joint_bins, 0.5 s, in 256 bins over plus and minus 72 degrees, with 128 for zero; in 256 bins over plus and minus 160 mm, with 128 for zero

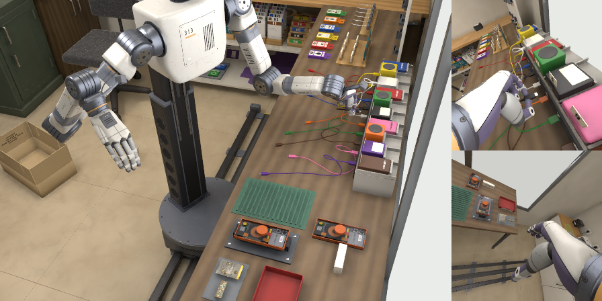R joints -14 59 56 126 75 -102 9, 360 -479 371, 0 0 -100, 100 0 0, 96, tips 15 -12 123, 21 106 124, 4 106 125, -13 107 122, -28 104 102. L joints 17 8 4 95 -37 -107 104, 511 425 98, 28 17 -95, 46 -89 -2, 2, tips 19 -34 107, 19 -57 108, 7 -45 63, -10 -43 56, -22 -42 51. Torso joints 789. Base. Camera 1319 -883 1237, -58 47 -66, 67 74 -6

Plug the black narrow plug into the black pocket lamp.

128 128 128 128 128 128 128 255 128 128 128 128 128 128 128 128 128 128 128 128 128 128 128 130 128 128 125 127 128 130 0 127 130 128 127 126 129 128 128 129 128 128 129 128 128 128 128 128 128 128
